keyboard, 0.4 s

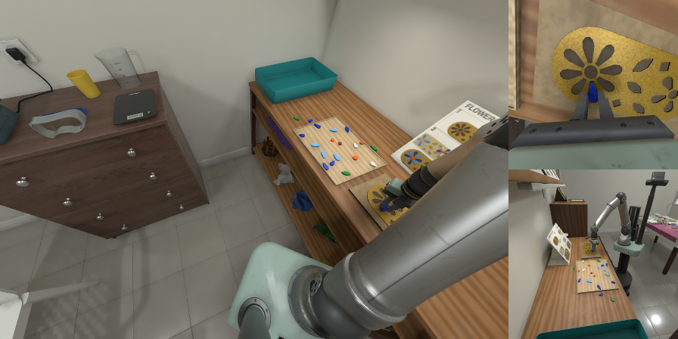R 495 600 246, 0 100 0, 71 0 -71, 18. Base. Camera 640, 0 82 57, 100 0 0

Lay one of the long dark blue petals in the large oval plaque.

> f8 q1 x3
